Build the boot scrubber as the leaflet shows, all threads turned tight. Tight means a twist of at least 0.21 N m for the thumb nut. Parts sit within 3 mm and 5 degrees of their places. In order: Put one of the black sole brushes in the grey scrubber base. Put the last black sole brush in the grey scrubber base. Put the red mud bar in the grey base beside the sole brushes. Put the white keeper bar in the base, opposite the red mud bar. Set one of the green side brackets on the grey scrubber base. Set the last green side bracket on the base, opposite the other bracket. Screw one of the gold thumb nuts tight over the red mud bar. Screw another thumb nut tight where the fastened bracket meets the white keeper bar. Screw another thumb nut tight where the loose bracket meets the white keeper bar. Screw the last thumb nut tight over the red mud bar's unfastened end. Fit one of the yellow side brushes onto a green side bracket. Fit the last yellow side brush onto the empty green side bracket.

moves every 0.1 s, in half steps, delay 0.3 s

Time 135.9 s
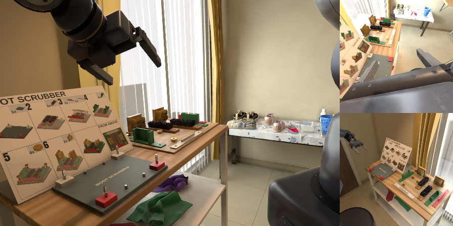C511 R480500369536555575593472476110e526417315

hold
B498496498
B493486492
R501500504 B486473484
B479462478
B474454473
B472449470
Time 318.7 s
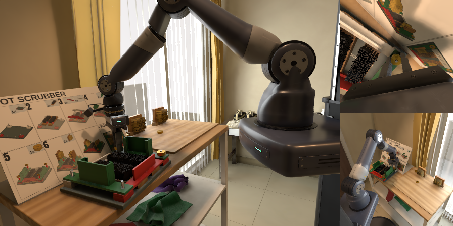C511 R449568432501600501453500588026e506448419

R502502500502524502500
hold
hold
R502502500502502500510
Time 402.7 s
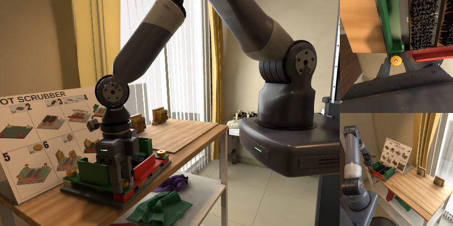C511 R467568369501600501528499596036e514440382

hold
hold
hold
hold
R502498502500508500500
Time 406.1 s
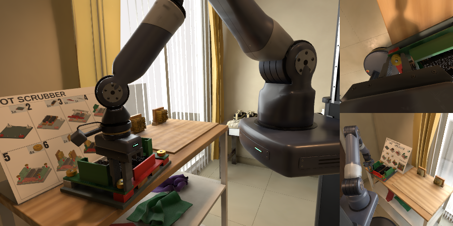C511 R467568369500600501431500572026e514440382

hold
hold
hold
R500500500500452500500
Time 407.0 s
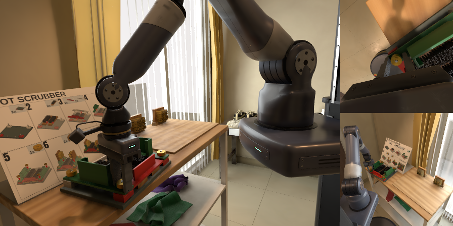C511 R467568368500600500416500555036e514440382

R501500504500388500500
R500500502500386500500
R500500502500388502500
R500500502500388502500
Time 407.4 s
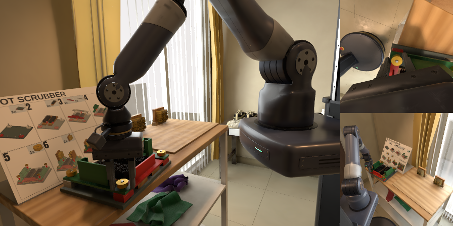C511 R467568368500600500401500485036e514440382

R502500502500388500500
R500500502502386500500
R498500502500386502500
R500500500500388502500
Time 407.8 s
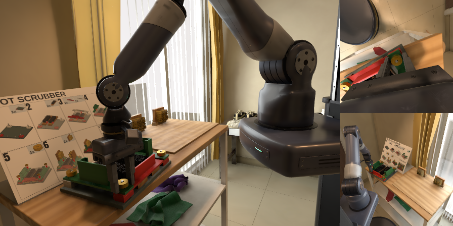C511 R467568368500600499454500411036e514440382

R502500502500390500500
R502500500500388500500
R500500500500388500500
R500500500500388500500
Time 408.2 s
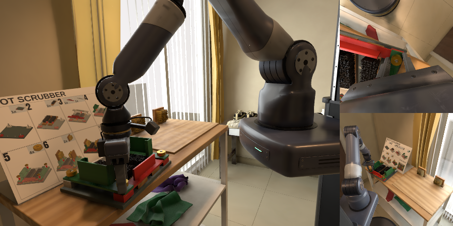C511 R467568369501600500536499407036e514440382

R502500500500388500500
R502500500500390502500
R502500500500390502500
R502500500500386500500
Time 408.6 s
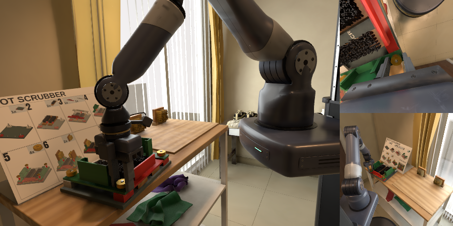C511 R467568369501600500589499455036e514440382

R502500502500386500500
R500500502500386500500
R502500502502388500500
R502500500502396500500
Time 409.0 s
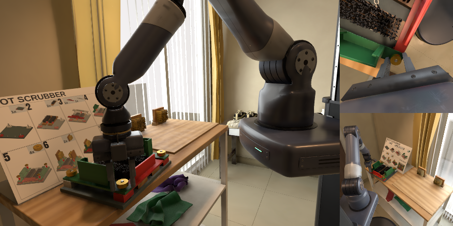C511 R467568368501600500589499545036e514440382

R504500501500436500500
R502500502500476500500
R501500504
R501500504500500500464
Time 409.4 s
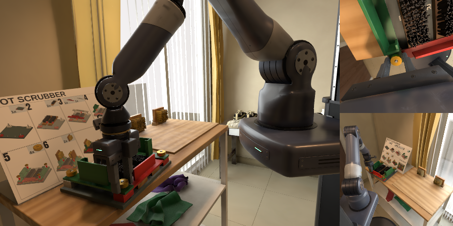C511 R467568368501600501532499595036e514440382

hold
hold
hold
R502500502500508500500
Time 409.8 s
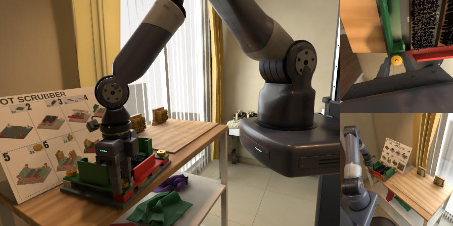C511 R467568368501600501528499596029e514440382

R502500502500544500500
R502500502500584500500
R502500502500602500500
R502500502500602500500
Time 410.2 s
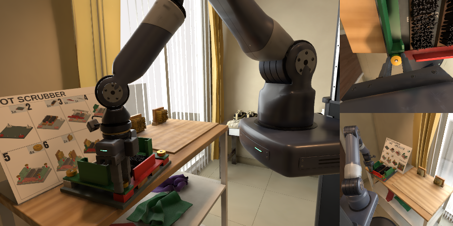C511 R467568369501600501534499594027e514440382

R502500502500604500500
R502500502500604500500
R502500502500604500500
R502500502498606500500
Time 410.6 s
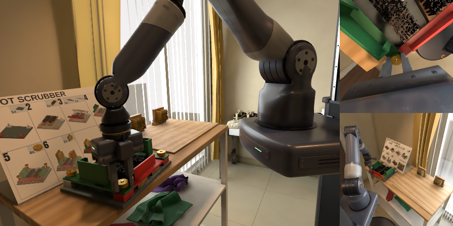C511 R467568368501600501583499555027e514440382

R504500503498606500500
R504500503500602500500
R502500502500602500500
R502500500498604500500
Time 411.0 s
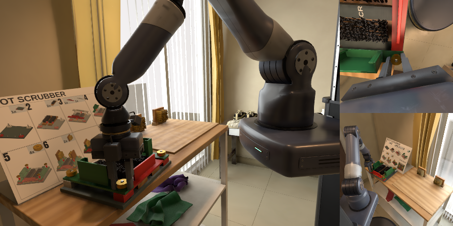C511 R467568368501600500598499480027e514440382

R502500500498606500500
R502500500498606500500
R502502500498602500500
R502502500498602500500
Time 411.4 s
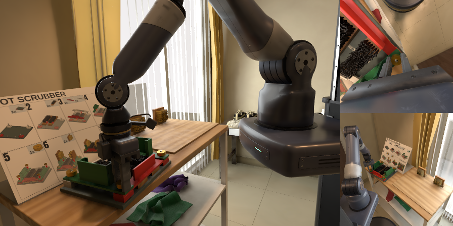C511 R467568369500600500557500418026e514440382

R502502500498604500500
R502502500498604500500
R502502500498606502500
R502502500498606502500
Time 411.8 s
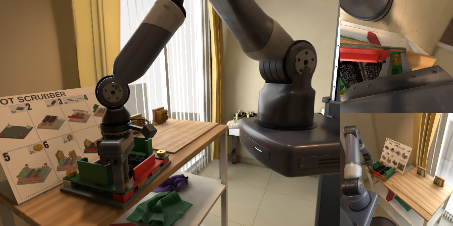C511 R467568369500600500482501402026e514440382

R502502500498604502500
R502502500498598502500
R502502500498560502500
R502502500498522502500
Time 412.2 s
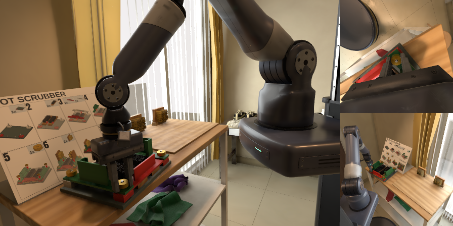C511 R467568369500600501418501443026e514440382

hold
hold
R502502500498546502500
R502502500498586502500
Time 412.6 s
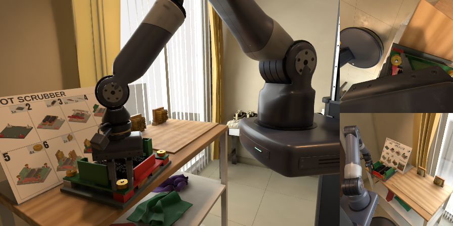C511 R467568369500600501401500486026e514440382

R502502500498564502500
hold
R502502500500506502500
hold
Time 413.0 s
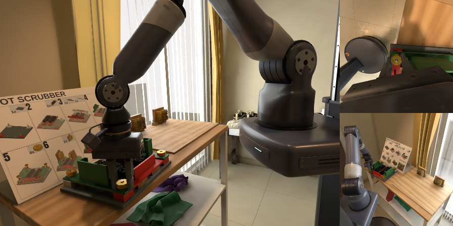C511 R467568369500600501401500517026e514440382

hold
R502502500500502502510
hold
hold
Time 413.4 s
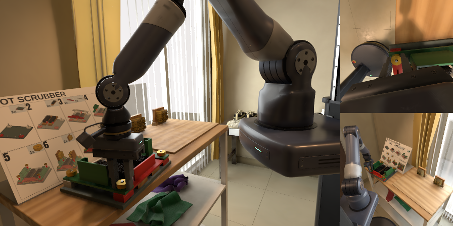C511 R467568369500600500403500526026e514440382

R504502501
hold
hold
R504486501
R507470505498500500504
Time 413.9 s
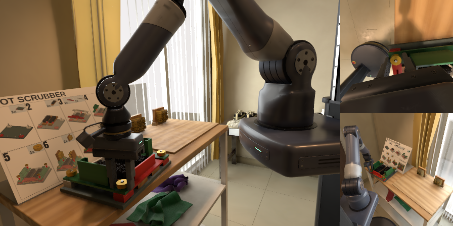C511 R467567369499600501404499527035e514440382

R512450526496506499500
R522442554494512501510
R527446575491522503500
R526458581491530505506
R518470580491534505500
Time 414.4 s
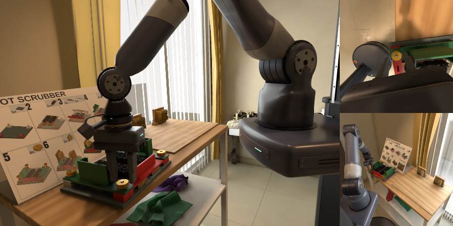C511 R469560372500600499405500530044e520433387

R508476576489536506505
R502480577489536506500
R498482577491536507505
R496482578491536509500
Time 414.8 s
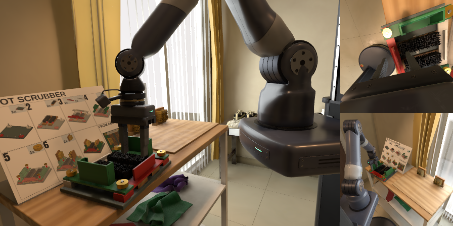C511 R473552389495600492414500551056e527425399

R496484578492536511506
R494486578492536511500
R492486578493536509505
R490488577493536509500
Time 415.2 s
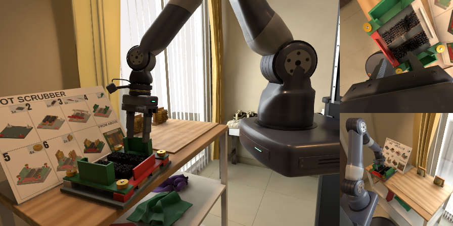C511 R473548405486598487431500572066e532423409

R490488577494536511506
R490488579496536514500
R490488579496534514505
R490490579496534512500
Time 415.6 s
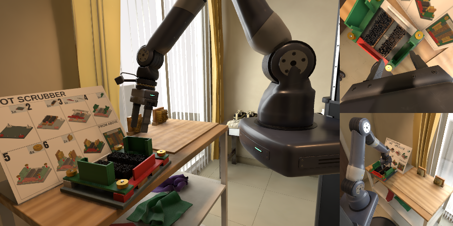C511 R471545422475596486453500589077e535422416

R489492583498536512506
R489494581500536512500
R487494581500536512505
R487496581500538512500
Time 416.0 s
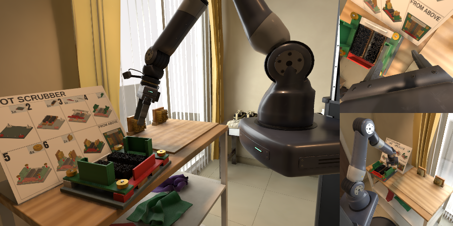C511 R468543439463593492478500598088e537422423

R489498581502536512506
R489498581502536512500
R489500581502536512505
R489502581504536513500
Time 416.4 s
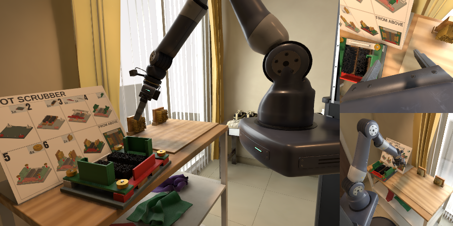C511 R465543457454589503506500600099e536424429

R489504583506536513500
R488506587506536513500
R488508591506534513500
R485510597504528511500
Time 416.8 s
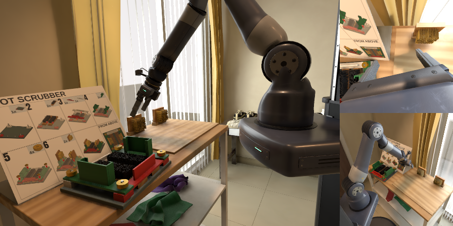C511 R463543473449585516529499596106e535427433

R485512595503520509500
R491510573503510505500
R495506546
R497502520
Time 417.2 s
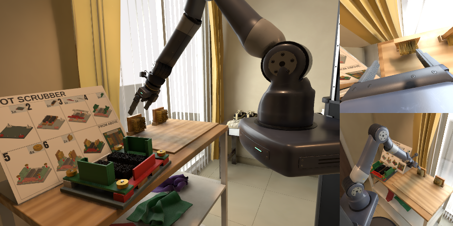C511 R460545492448579532552500586106e532433441

hold
R500498500
hold
hold
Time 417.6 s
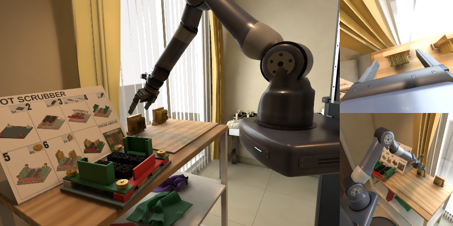C511 R458547504448578535555500583106e530437446

hold
R502498498
R503498496
R501498494
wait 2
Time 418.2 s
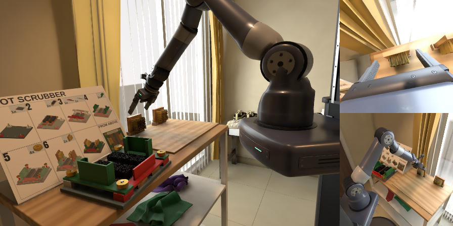C511 R458547504448578535555500583106e530438447

hold
R495510505
R486522512
R477536517
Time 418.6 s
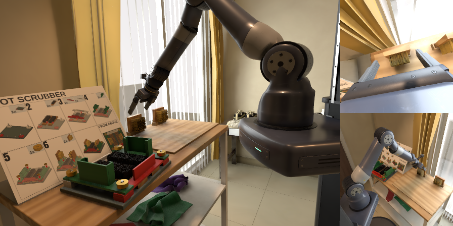C511 R458547503448578535555500583106e530437446

R471544520
R475540516
R482526511
R491510505
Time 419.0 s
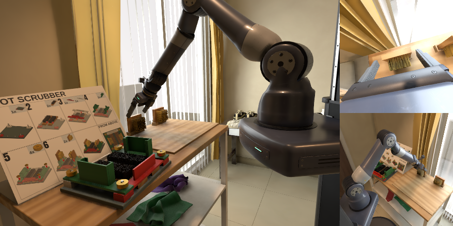C511 R453554507448578535555500583106e525444450

hold
hold
R502498500500502500460
R502498500500502500460
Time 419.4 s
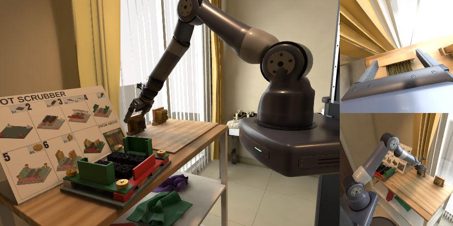C511 R451558509448578535555500583106e523448452

R500498498500500500460
R500498498500500500460
R502498498500500500490
R502498498500500500490
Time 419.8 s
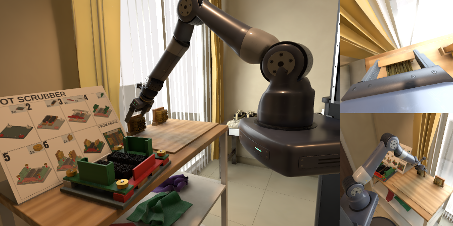C511 R451558509448578535556500583090e523448452

R502498500500500500490
hold
hold
hold
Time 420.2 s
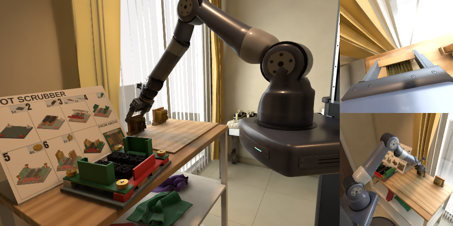C511 R451558509448578535556500583089e523448451

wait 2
R500486498500498502500
R500472498499498504500
R503456494501498506500
R504444488500500510500
R509440471502506512500
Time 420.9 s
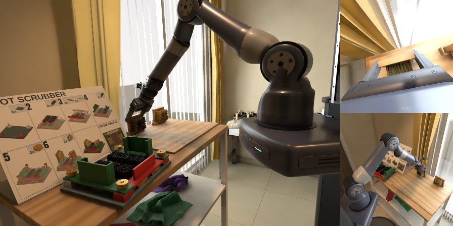C511 R451557509448578535556500583089e523448451

R515442456504512511500
R521444445507522509500
R525448441505532509500
R525456441505536507500
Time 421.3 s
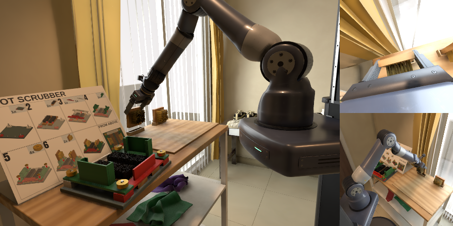C511 R452545504443573537557503582089e529437445

R525466445504534501500
R522474447501532496500
R518480448497532493500
R517484446491532491500
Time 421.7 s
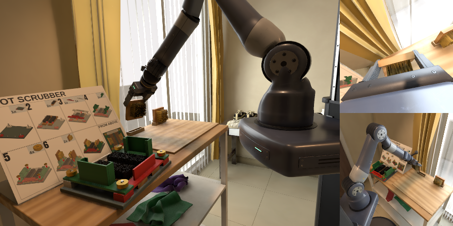C511 R456535494447568551572504569089e531430434

R515486442487532490500
R514488435487532492500
R513488427489534494500
R512490423492536497500
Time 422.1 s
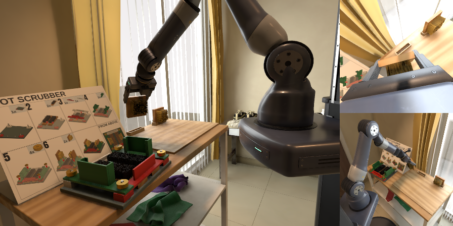C511 R461530481467572561588501547089e532425422

R510492423496536499500
R510494423498536500500
R508494422498536500500
R508496420500536500500
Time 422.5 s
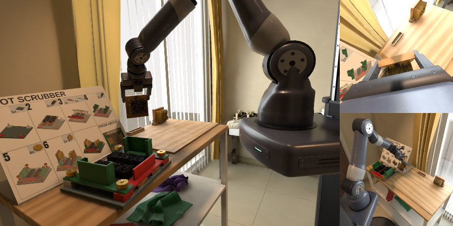C511 R463528467484577562596499526089e531424415

R507498418500538500500
R506502422500536500500
R506504422500536500500
R507506418500536500500
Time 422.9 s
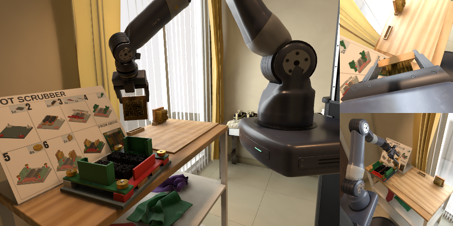C511 R465527450501577563600499499089e527426407

R503508415500536500500
R499518415500530500500
R497526417498520500500
R496524437498512500500
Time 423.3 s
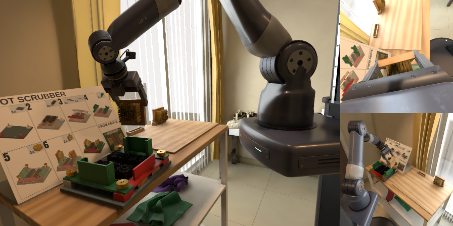C511 R466528430520577561595500469089e519432397

R496518461
R498508486
R501502496
hold
